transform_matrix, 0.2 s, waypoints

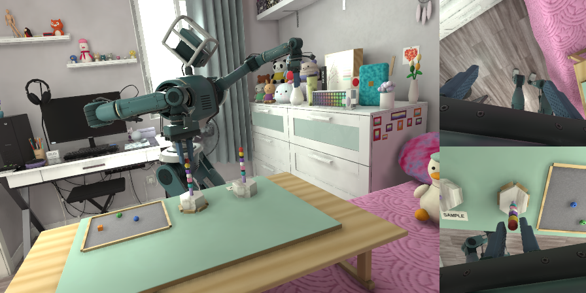R 216 -473 959, 0 0 -100, -53 -85 0, 24. L 517 295 1134, 0 0 -100, 0 -100 0, 110. Base. Camera 649 -1224 1197, -37 90 -24, 93 35 -11
right matrix: 0.845 -0.534 0.002 0.216 -0.534 -0.845 0.000 -0.473 0.002 -0.001 -1.000 0.959; gripper: 0.024
left matrix: 1.000 0.002 0.000 0.517 0.002 -1.000 -0.001 0.295 0.000 0.001 -1.000 1.134; gripper: 0.110
base: 0.000 0.000 0.000

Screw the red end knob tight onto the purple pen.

right matrix: 0.965 -0.264 0.002 0.216 -0.264 -0.965 0.001 -0.474 0.002 -0.001 -1.000 0.960
left matrix: 1.000 0.002 0.000 0.517 0.002 -1.000 -0.001 0.294 0.000 0.001 -1.000 1.135
